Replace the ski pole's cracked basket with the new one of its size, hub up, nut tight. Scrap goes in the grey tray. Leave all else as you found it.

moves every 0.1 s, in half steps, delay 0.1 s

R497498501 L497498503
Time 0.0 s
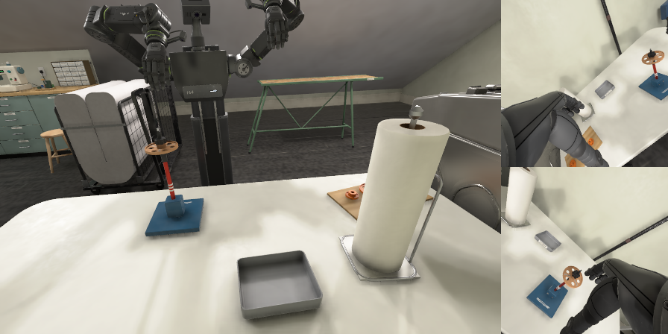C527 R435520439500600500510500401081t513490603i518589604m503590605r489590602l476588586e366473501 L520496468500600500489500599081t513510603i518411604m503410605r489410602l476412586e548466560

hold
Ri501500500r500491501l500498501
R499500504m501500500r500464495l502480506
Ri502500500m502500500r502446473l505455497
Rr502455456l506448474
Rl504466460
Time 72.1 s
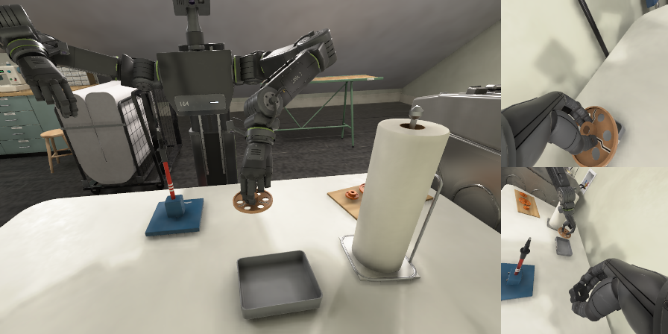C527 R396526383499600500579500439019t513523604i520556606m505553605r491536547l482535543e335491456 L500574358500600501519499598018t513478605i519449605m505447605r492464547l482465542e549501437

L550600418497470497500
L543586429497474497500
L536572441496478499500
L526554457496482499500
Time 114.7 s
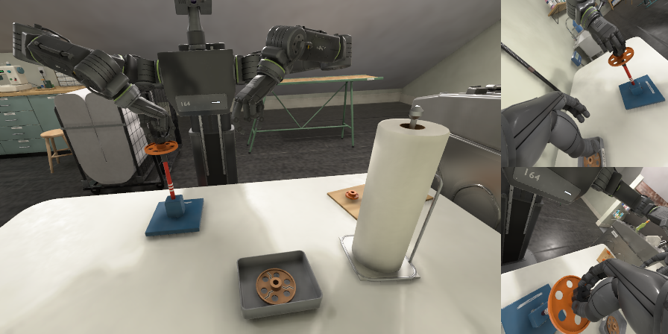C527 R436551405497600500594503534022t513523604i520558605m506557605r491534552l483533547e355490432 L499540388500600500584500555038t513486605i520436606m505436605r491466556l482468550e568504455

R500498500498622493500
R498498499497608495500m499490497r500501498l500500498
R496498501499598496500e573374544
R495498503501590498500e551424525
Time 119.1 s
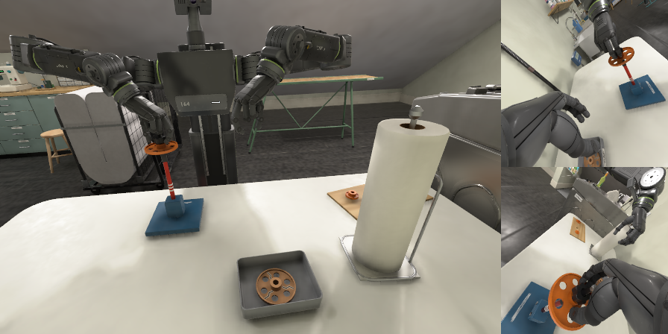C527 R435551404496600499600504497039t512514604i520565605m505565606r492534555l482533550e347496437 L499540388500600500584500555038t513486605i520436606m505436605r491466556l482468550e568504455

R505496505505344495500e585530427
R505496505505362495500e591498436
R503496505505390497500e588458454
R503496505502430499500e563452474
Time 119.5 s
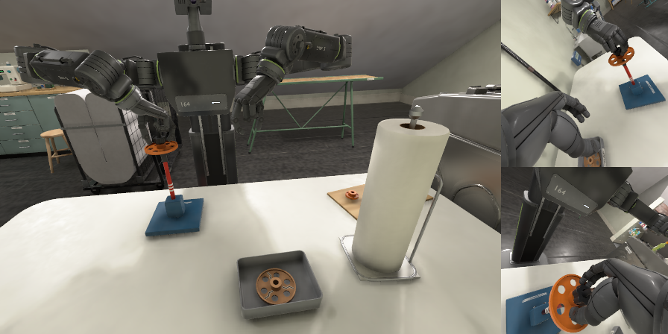C527 R436551404499600499570502571039t512514604i520565605m505565606r492534555l482533550e358503426 L499540388500600500584500555038t513486605i520436606m505436605r491466556l482468550e568504455

R501498504502464499500
hold
hold
hold
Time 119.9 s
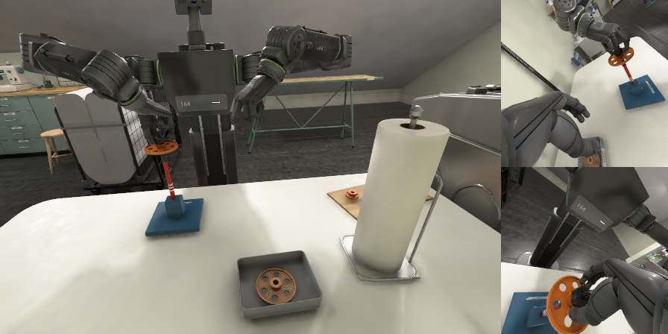C527 R436551405500600500552500585039t512514604i520565605m505565606r492534555l482533550e365497423 L499540388500600500584500555038t513486605i520436606m505436605r491466556l482468550e568504455

Ri500499500m500499499
R499498502500502500500t500505500i500495500m500494499
R499498502500506500500
R499498502500508500500i500495500
R499498504500510500500t500504500i500495500m500496500
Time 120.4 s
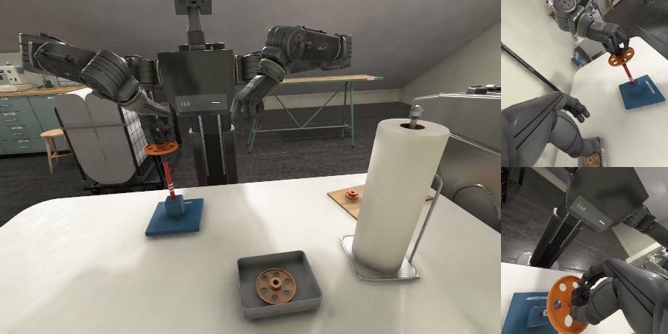C527 R436551405500600500553500585032t513517604i520561605m505561605r492534555l482533550e365497423 L499540388500600500584500555038t513486605i520436606m505436605r491466556l482468550e568504455

R499500504500510500500t500504500i500495500m500496500
R499500502500510500500t500504500i500494500m500496500
R498500501500508500500t500502500i499498500m500499500
R498500501498512499500t501508498i499496499m500497499r500500499l500500499
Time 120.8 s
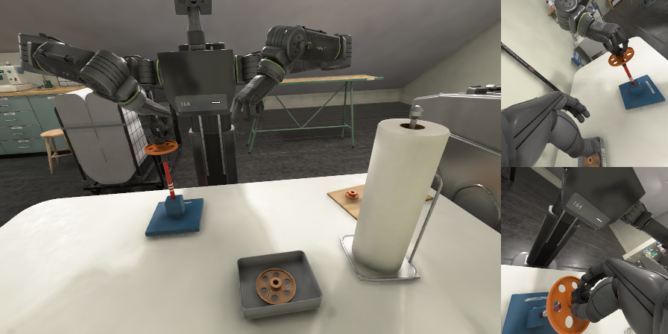C527 R436551405500600500558500582025t512519605i521557606m505558605r492534555l482533550e364497424 L499540388500600500584500555038t513486605i520436606m505436605r491466556l482468550e568504455

R498500501498534499500t502514497i499494498m500494498r500500497l501500498e479492515
R498500501500560500500t502515496i499493497m500493497
R498500501500596500500t502515496i499491497m500491497l501500498e444478544
R498500501500626500500r500500498l500500498
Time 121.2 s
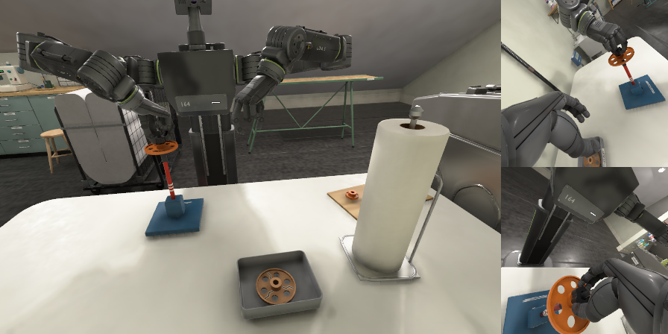C527 R436551405499600500570501572023t512521604i520557605m505558605r492534553l482533548e361496426 L499540388500600500584500555038t513486605i520436606m505436605r491466556l482468550e568504455

R498498501500642500500t503514496r500500498e439448570
R496498501499648498500r500500498l500500498e453438570
R498498501499634496500
R497498503500618494500t502513497i498489498r500500498l500501498
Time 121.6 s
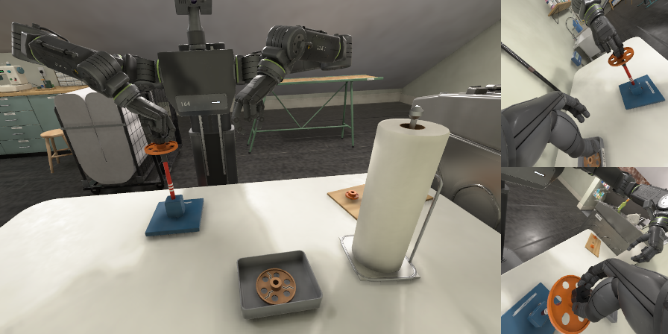C527 R436551405497600500600503507023t513523604i521557605m506558605r492534551l482533546e352489436 L500540388500600500584500555038t513486605i520436606m505436605r491466556l482468550e568504455

R496498505499606496500e544390544
R496500507501602498500e541422524
R496500505500602500500m499491497r500501498l500501498e521478500
R497500503498606499500e506528471
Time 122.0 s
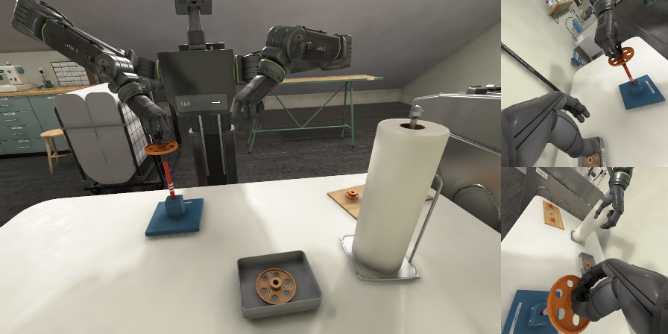C527 R436551405499600501584502446023t513523604i521558606m506558605r492534549l482534544e355474443 L500540388500600500584500555038t513486605i520436606m505436605r491466556l482468550e568504455

R495498503496620499500e524534451
R495498503496638499500
R497498503496650499500t501512497m499490497r499501500e619462449
R499500504496654499500e669414475
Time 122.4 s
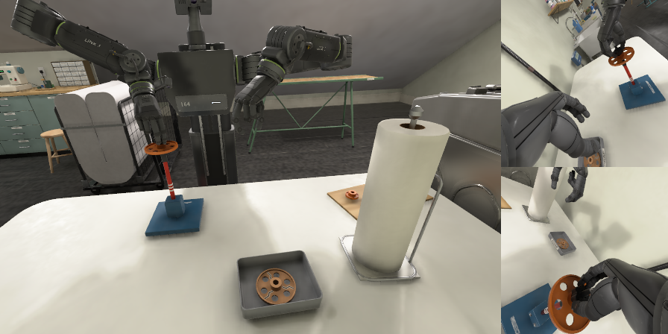C527 R436551404499600502535502407023t514523604i521558606m506558605r492535547l482535543e359476437 L499540388500600500584500555038t513486605i520436606m505436605r491466556l482468550e568504455

R496500505498656501500e696396504
R496498505497658503500e694416513
R495498505496658505500e676448517
R496498505499656504500e656474515
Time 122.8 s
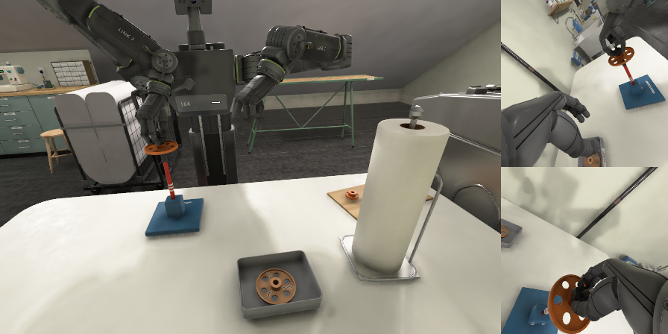C527 R436551404502600502452502412023t514523604i521558606m505558605r491536547l482535543e386462435 L499540388500600500584500555038t513486605i520436606m505436605r491466556l482468550e568504455

R498498506499634504500e623488514
R498498506499604502500t499514496i498490497m500493498
R498498506498566501500
hold
